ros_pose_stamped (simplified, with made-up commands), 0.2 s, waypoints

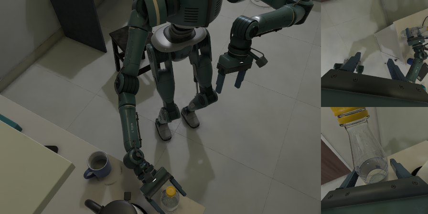R 692 -427 891, 88 32 -35, 34 -94 0, 88. L 468 -101 1107, 27 -22 -94, 0 -97 22, 77. Camera 840 -540 1787, -49 23 -84, 44 90 -1
right_pose: {position: {x: 0.6920, y: -0.4269, z: 0.8914}, orientation: {x: -0.809, y: -0.143, z: -0.561, w: 0.098}}
right_gripper: {position: 0.0877}
left_pose: {position: {x: 0.4680, y: -0.1013, z: 1.1073}, orientation: {x: 0.984, y: 0.013, z: 0.134, w: 0.112}}
left_gripper: {position: 0.0770}

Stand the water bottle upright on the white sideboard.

right_pose: {position: {x: 0.6897, y: -0.4270, z: 0.8924}, orientation: {x: -0.809, y: -0.143, z: -0.561, w: 0.098}}
right_gripper: {position: 0.0917}
left_pose: {position: {x: 0.4681, y: -0.1013, z: 1.1073}, orientation: {x: 0.985, y: 0.013, z: 0.134, w: 0.112}}
